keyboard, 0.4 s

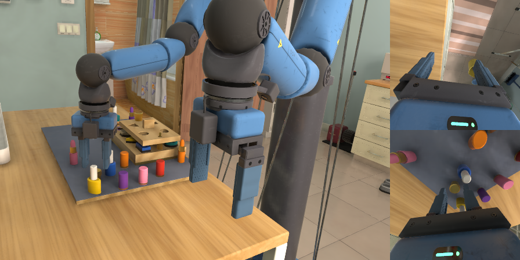R -218 348 728, -1 100 0, 100 1 3, 40. L 49 224 407, 0 100 0, 53 0 -85, 94. Base. Camera 409, 2 32 95, 100 -7 0

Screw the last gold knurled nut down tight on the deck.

R> a1 f2 s1
